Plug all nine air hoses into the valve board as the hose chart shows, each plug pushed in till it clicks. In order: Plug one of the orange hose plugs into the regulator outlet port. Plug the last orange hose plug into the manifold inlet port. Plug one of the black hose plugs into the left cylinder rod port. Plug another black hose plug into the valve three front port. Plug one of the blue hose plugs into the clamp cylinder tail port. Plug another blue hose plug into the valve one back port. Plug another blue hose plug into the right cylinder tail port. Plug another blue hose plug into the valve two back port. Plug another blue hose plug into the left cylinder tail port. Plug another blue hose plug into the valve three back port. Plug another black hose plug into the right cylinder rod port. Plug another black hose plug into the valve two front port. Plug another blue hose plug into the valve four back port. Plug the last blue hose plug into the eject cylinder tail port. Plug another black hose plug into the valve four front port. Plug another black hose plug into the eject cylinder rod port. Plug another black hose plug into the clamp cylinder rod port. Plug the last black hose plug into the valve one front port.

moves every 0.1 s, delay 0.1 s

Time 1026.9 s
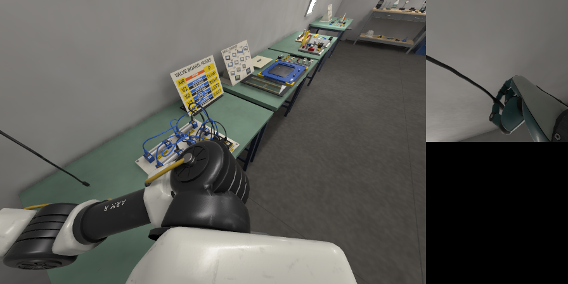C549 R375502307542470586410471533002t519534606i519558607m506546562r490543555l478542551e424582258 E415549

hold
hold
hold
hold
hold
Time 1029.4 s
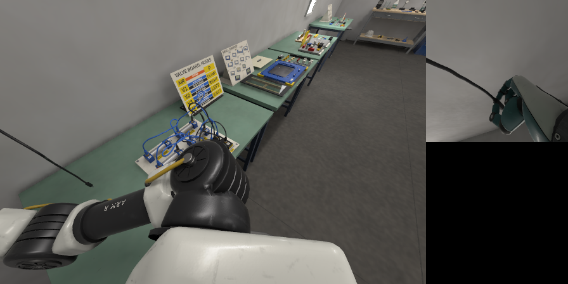C549 R375502307542470586410471533002t518534606i519558607m506546562r490543555l478542551e424582258 E415549

R526503500495508502500
R531504500493510503500
R538505499491511504500t500509496i502491495
R544507499488512505500t500511494i502489493
R547509500486512507500t501513493i503487492
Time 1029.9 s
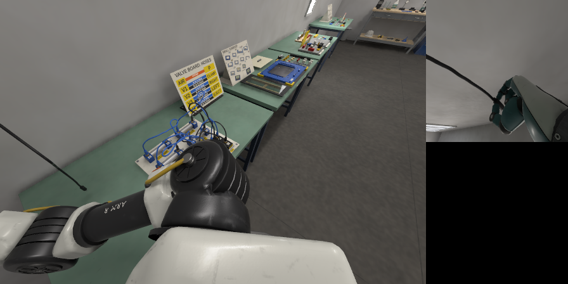C549 R389505307555481581418472549002t518534606i519558607m506546562r490543555l478542551e425583256 E415549

R544512502484511509500t501515491i503485490
R527523507481506508500t501517491i504484489
R506534513478500506500t501519489i504482487
R491538518478494506500
R483535521480492507500t502521488i505480486
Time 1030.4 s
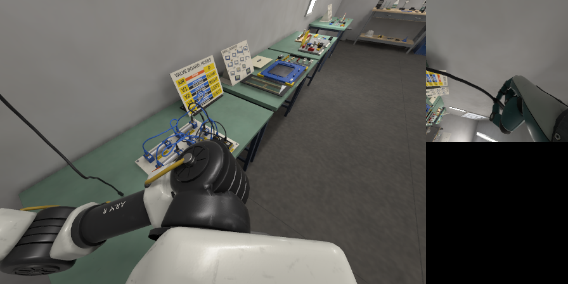C549 R405518311566514574428483567002t518535605i519558607m506546562r490543555l478542551e424582257 E415549

R479532523481491509500
R477529525482490510500
R476527526483490510500
R475525528483490510500
R474523528483490510500
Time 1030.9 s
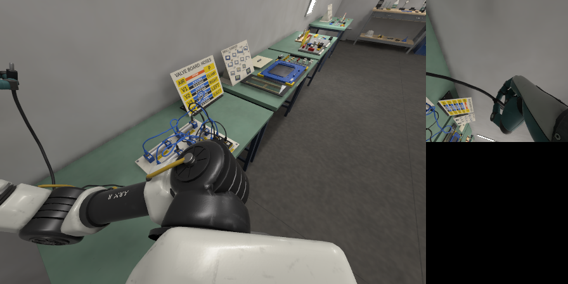C549 R393538325549548573419494558001t517536605i518558607m506546562r490543555l478542551e423582268 E415549

R473523529482490509500
R473523530482490508500
R474523532481490507500
R476523535480490506500
R480523536479491506500
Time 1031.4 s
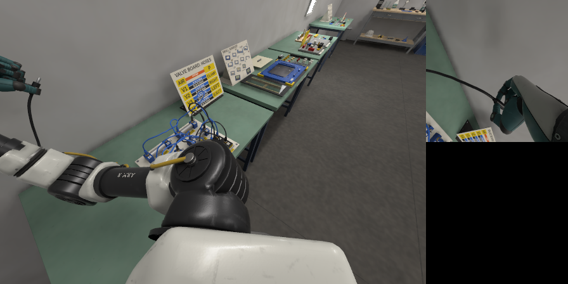C549 R378553341529576558411500545001t517536605i518558607m506546562r490543555l478542551e423580287 E415549

R485524536476492504500
R490525534474492503500
R495525531474493504500
R499524529474494505500
R503524529474495506500
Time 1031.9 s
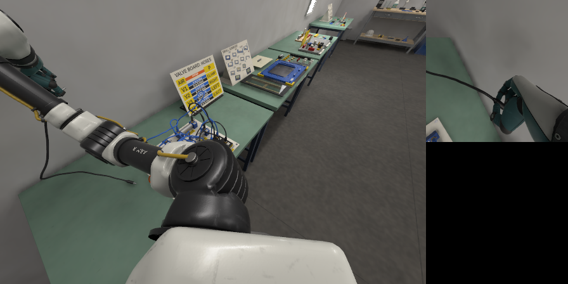C549 R369570359518597518405512528001t517536605i518558607m506546562r490543555l478542551e433572316 E415549

R507524529474498508500
R511525529474501510500
R514525530474503511500
R515523528475506512500
R515522526477509512500
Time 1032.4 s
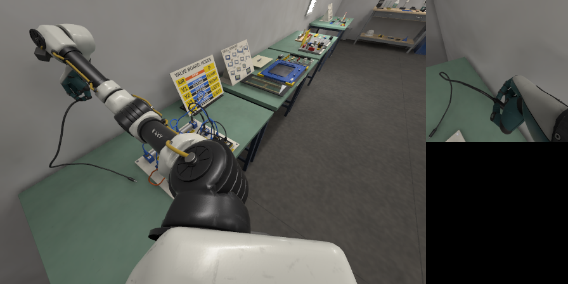C549 R372583372506597475403511521001t517536605i518558607m506546562r490543555l478542551e445569331 E415549

R514520525479511512500
R514518523481512512500
R514514520484512511500
R513511517487511509500
R511507513491509506500t503518490
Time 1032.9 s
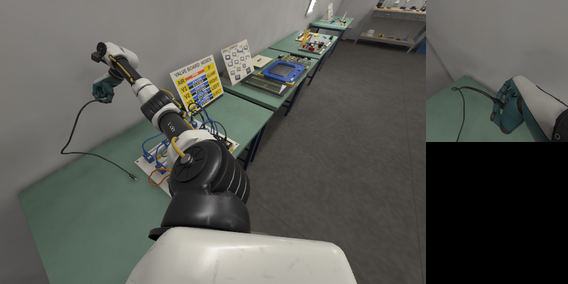C549 R378593384479579442407502536001t517536605i518558607m506546562r490543555l478542551e460570341 E415549

R508503508494507504500t502514493i504484489m500500499l500500499
R505501503497504503500t502509496i503488492r499501499
Rt501508497i502489493
hold
R502498496500500500500m500500501r500499501l500500501
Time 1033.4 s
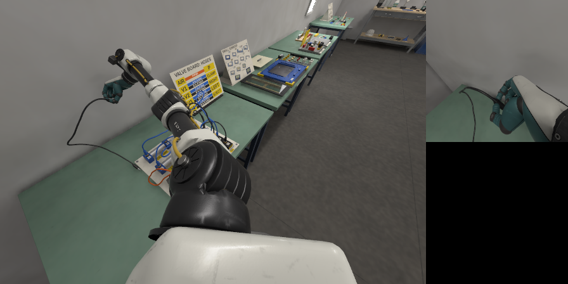C549 R380596389468571437411500545002t518535606i518557607m506546562r490544555l478542550e465571344 E415549

hold
hold
hold
hold
hold
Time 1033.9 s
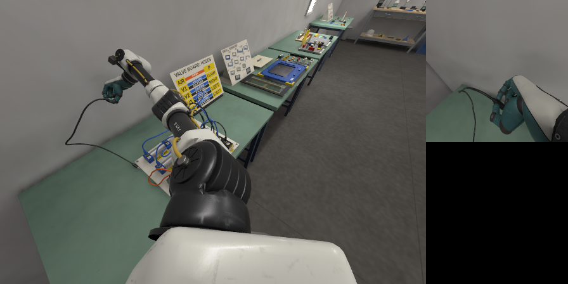C549 R380596389468571437411500545002t518534606i518557607m506546562r490543556l477542551e465571344 E415549

R502497496
hold
hold
hold
hold
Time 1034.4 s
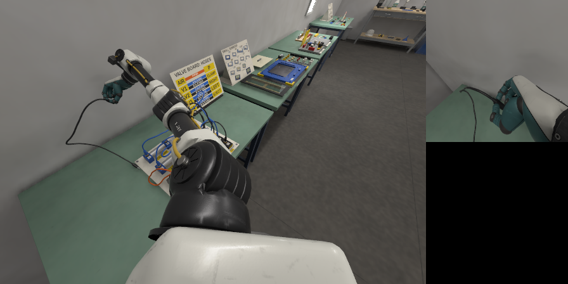C549 R380596388468571437411500545002t518534606i518557607m506546562r490543556l477542551e466571344 E415549

B498499502
B495497505
B492495507
B489493509
B486491512
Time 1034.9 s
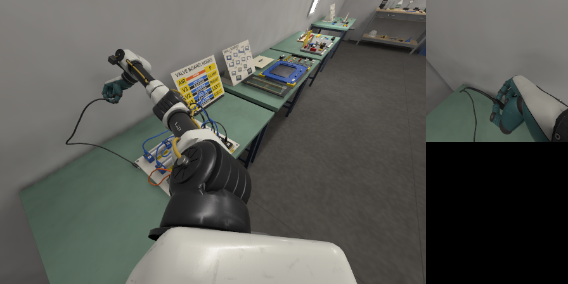C549 R380596389468571437411500545002t518534606i519557607m506546562r490543556l477542551e467571344 E415549

B484490514
B482489516
B480487518
B478485520
B475484522
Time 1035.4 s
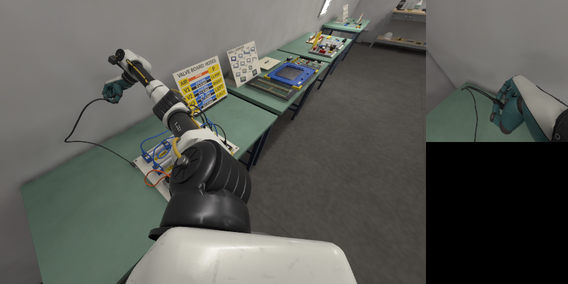C549 R380596389468571437411500545002t518534606i519557607m506546562r490543556l477542551e466571344 E415549

B473483524
B471481526
B470480527
B468479529
B467478530
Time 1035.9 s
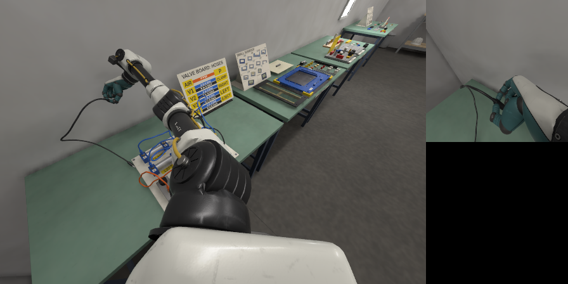C549 R380595389468571437411500545002t518534606i519557607m506546562r490543556l477542551e466571344 E415549

B465477531
B463476533
B463475534
B462474534
B462475534
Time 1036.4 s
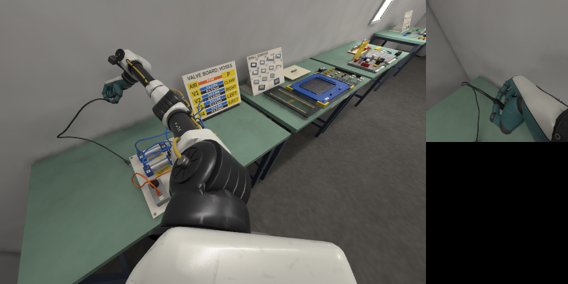C549 R380595389468571437411500545002t518534606i519557607m506546562r490543556l477542551e466571344 E415549

B460474536
B460473536
B460473536
B460473536
B461474535
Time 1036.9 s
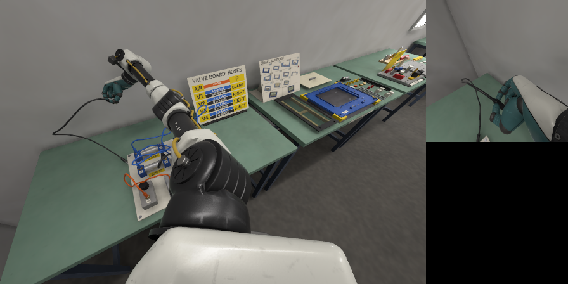C549 R380595389468571437411500545002t518534606i519557607m506546562r490543556l477542551e466571344 E415549

B461474535
B461474536
B462475535
B462475533
B463475533
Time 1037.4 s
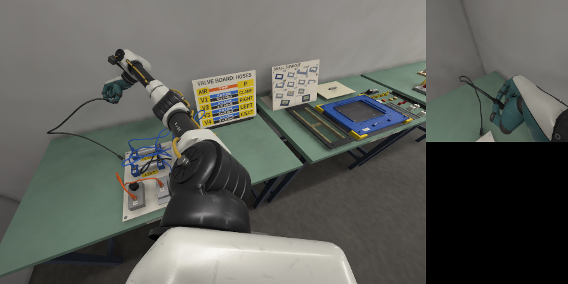C549 R380595388468571437411500545002t518534606i519557607m506546562r490543556l477542551e465571344 E415549

B465477532
B466478531
B467478530
B469480527
B471481526
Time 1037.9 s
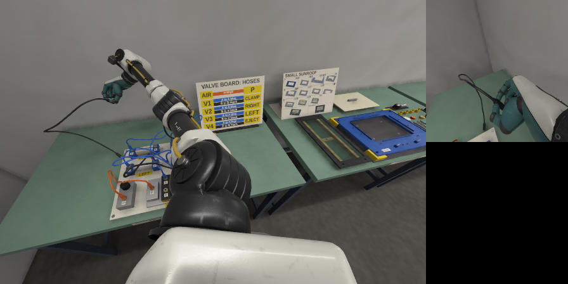C549 R380595388468571437411500545002t518534606i519557607m506546562r490543556l477542551e465571344 E415549

B473482525
B475484522
B476485521
B479487519
B482488516
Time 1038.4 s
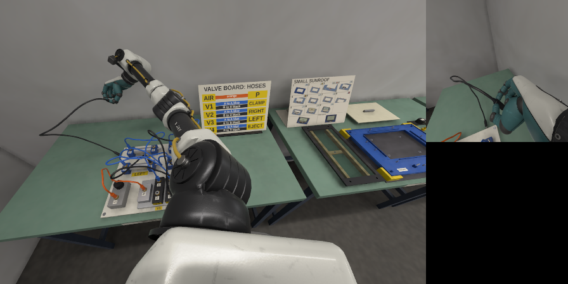C549 R380595388468571437411500545002t518534606i519557607m506546562r490543556l477542551e466571344 E415549

B484489514
B486491512
B489493510
B491495508
B494496506
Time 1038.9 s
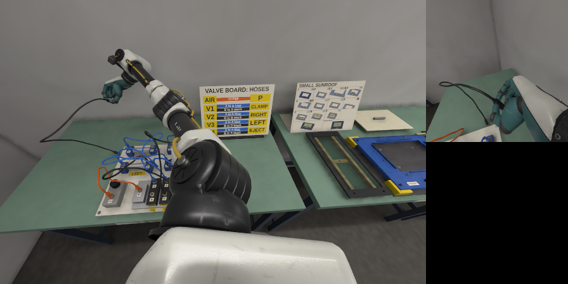C549 R380595388468571437411500545002t518534606i519557607m506546562r490543556l477542551e465571343 E415549

B497498503
hold
hold
hold
hold
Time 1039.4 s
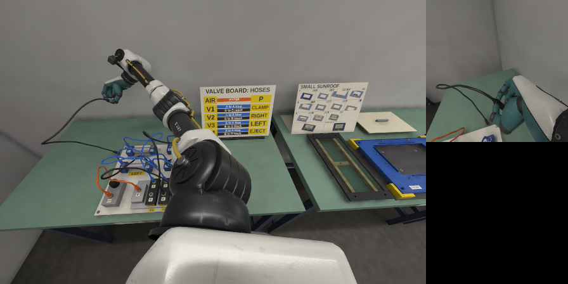C549 R380595388468571437411500545002t518534606i519557607m506546562r490543556l477542551e466571344 E415549

hold
hold
hold
hold
hold
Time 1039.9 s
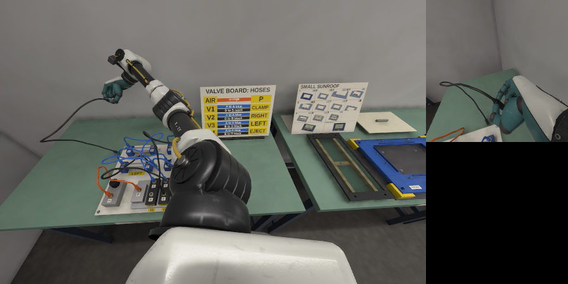C549 R380596388468571437411500545002t518534606i519557607m506546562r490543556l477542551e466571344 E415549

R507503498
R513508500499500501500
R519513503
R524517504498500501500
R529522504497499502500
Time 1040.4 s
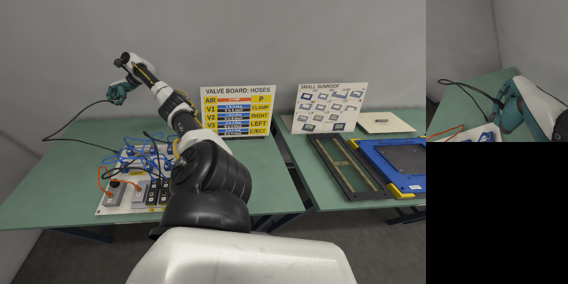C549 R384599390467570436411500545002t518534606i519557607m506546562r490543556l477542551e471573345 E415549

R532526503497499502500
R534531499497500501500
R533534495496500501500
R532535491494500501500
R530535487493500502500
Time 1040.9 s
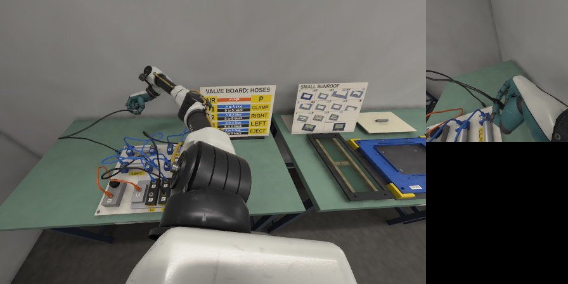C549 R400615391467565432410500544002t518534606i519557607m506546562r490543556l477542551e484575348 E415549

R527534479492500504500
R523532472490500506500
R519529469490500506500t502511495l501500500
R514526468490501506500t502513494i503487492
R508521471t501509496i502490494
